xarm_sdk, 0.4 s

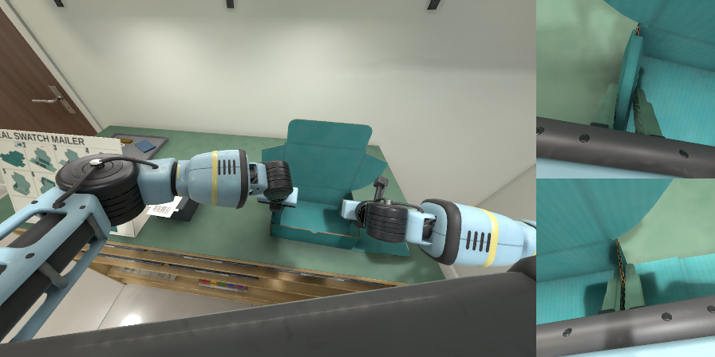R 444 -318 934, 69 -19 -69, -26 -97 0, 2. L 483 -85 918, 33 -11 -94, -30 -95 0, 22. Base. Head -7 46. Camera 132 -9 1411, 69 -8 -72, -12 -99 0
right.set_servo_cartesian([444.2, -318.1, 933.5, 179.9, -46.0, -15.0])
right.set_gripper_position(18)
left.set_servo_cartesian([483.1, -84.6, 918.4, 179.8, -20.5, -17.4])
left.set_gripper_position(166)
base.move(0.0, 0.0, 0.0)
head.move(-6.8, 45.8)

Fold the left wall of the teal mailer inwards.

right.set_servo_cartesian([444.5, -319.1, 926.8, 179.3, -45.7, -14.5])
right.set_gripper_position(9)
left.set_servo_cartesian([484.9, -78.3, 919.0, 180.6, -20.1, -18.0])
left.set_gripper_position(73)
base.move(-0.1, 0.1, 0.0)
